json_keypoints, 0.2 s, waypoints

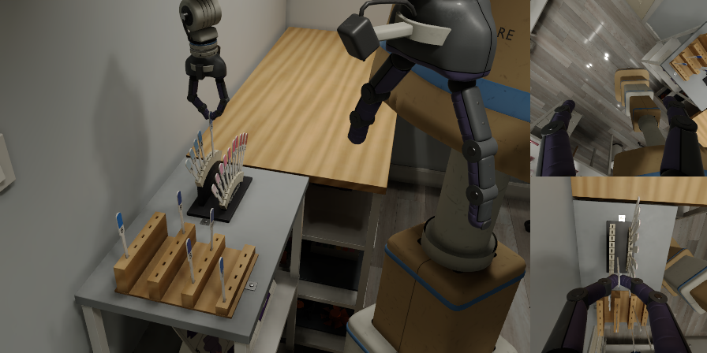R 234 -555 238, -5 -1 -100, -70 71 3, 0, tips 0 -6 145, 0 7 146. L 369 178 536, 0 0 -100, 0 -100 0, 126, tips 0 75 146, 0 -74 147. Base. Camera 672 441 770, -43 -72 -54, -87 50 2
{"right": {"points": [240.5, -554.5, 357.4, 241.3, -562.4, 237.2, 227.2, -548.2, 237.9], "thumb": [0.0, -6.4, 145.0], "index": [0.0, 6.5, 145.6]}, "left": {"points": [369.0, 177.5, 656.2, 368.7, 104.7, 536.1, 368.7, 250.8, 536.3], "thumb": [0.0, 74.5, 146.0], "index": [0.0, -74.0, 146.6]}, "base": [0.0, 0.0, 0.000]}

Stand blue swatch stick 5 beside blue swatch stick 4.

{"right": {"points": [247.7, -562.0, 356.7, 248.6, -569.9, 236.5, 234.6, -555.7, 237.2], "thumb": [0.0, 7.8, 137.7], "index": [0.0, -14.3, 134.6]}, "left": {"points": [368.4, 177.7, 656.4, 368.3, 104.7, 536.3, 368.3, 250.8, 536.4]}, "base": [0.0, -0.1, 0.000]}
